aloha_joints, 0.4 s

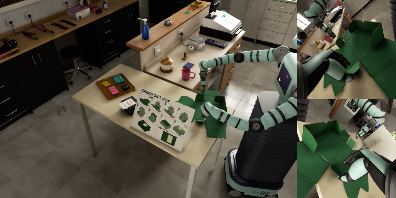R joints 60 38 -51 59 125 -83 -44, 555 -159 957, 0 0 -100, 4 100 0, 30, tips 13 16 104, 18 58 105, 4 59 105. L joints 50 28 -27 63 106 -96 -35, 549 142 948, 0 0 -100, -8 100 0, 27, tips 13 -18 105, 18 -57 106, 4 -58 105. Torso joints 342. Base. Camera 728 1325 2113, 14 -74 -65, -99 -16 -2
[0.880, 0.491, -0.475, 1.093, 1.857, -1.680, -0.606, 0.34, 0.013, -0.018, 0.105, 0.018, -0.057, 0.106, 0.004, -0.058, 0.105, 1.044, 0.671, -0.883, 1.034, 2.174, -1.455, -0.770, 0.38, 0.013, 0.016, 0.104, 0.018, 0.058, 0.105, 0.004, 0.059, 0.105, 0.342, 0.000, 0.000, 0.000]

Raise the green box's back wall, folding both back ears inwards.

[0.874, 0.490, -0.467, 1.054, 1.866, -1.686, -0.658, 0.26, 0.013, -0.020, 0.104, 0.018, -0.058, 0.106, 0.003, -0.058, 0.105, 1.037, 0.672, -0.875, 1.002, 2.187, -1.481, -0.812, 0.23, 0.014, 0.025, 0.103, 0.018, 0.052, 0.104, 0.004, 0.055, 0.105, 0.342, 0.000, 0.000, 0.000]
